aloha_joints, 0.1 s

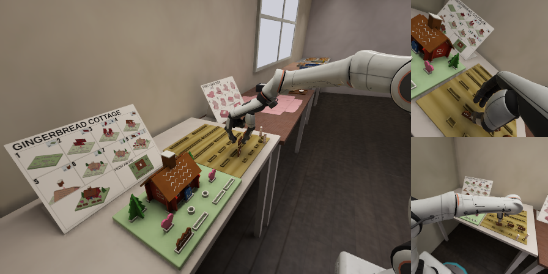R joints 39 15 89 21 64 -86, 615 -286 85, 5 2 -100, 98 21 5, 22, tips 21 45 177, 33 88 178, 9 88 178, -14 57 94, -30 55 85. Torso joints 333. Base. Camera 316 404 482, 51 -73 -46, -83 -55 -5
[0.685, 0.267, 1.560, 0.366, 1.125, -1.499, 0.16, 0.021, 0.045, 0.177, 0.033, 0.088, 0.178, 0.009, 0.088, 0.178, -0.014, 0.057, 0.094, -0.030, 0.055, 0.085, 0.333, 0.000, 0.000, 0.000]

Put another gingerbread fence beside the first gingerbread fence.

[0.696, 0.285, 1.564, 0.387, 1.105, -1.527, 0.16, 0.021, 0.045, 0.177, 0.033, 0.088, 0.178, 0.009, 0.088, 0.178, -0.014, 0.057, 0.094, -0.030, 0.055, 0.084, 0.333, 0.000, 0.000, 0.000]
